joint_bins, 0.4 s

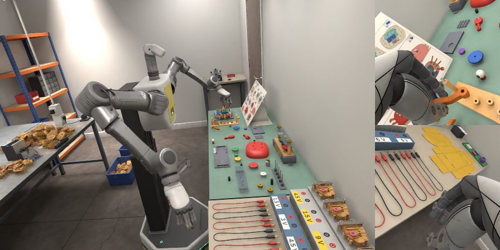R joints 67 133 -126 122 23 -34 116, 251 -738 170, 0 0 -100, 43 -90 0, 22, tips 15 31 134, 26 70 136, 7 70 135, -11 43 71. L joints 7 103 -47 100 -29 22 101, 475 527 142, 5 3 -100, -82 57 -2, 6, tips 16 -38 134, 26 -59 136, 7 -60 135, -11 -46 60. Torso joints 764. Base. Camera 394 -1376 807, -13 91 -38, 99 8 -15

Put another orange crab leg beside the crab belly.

128 128 128 128 128 128 128 56 128 128 128 128 128 128 128 128 128 128 128 128 69 141 159 114 213 86 101 0 128 128 128 128 128 128 128 128 128 128 128 128 128 128 128 128
